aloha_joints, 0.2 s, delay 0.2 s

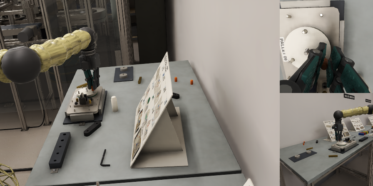R joints 106 60 73 112 -84 -84 7, 686 -314 95, 1 0 -100, 68 -73 0, 13. Torso joints 613. Base. Camera 227 -1653 672, 42 80 -42, 86 -50 -8
[1.857, 1.054, 1.266, 1.954, -1.464, -1.462, 0.127, 0.12, 0.613, 0.000, 0.000, 0.000]

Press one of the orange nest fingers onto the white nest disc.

[1.816, 1.055, 1.271, 1.951, -1.491, -1.440, 0.128, 0.00, 0.614, 0.000, 0.000, 0.000]
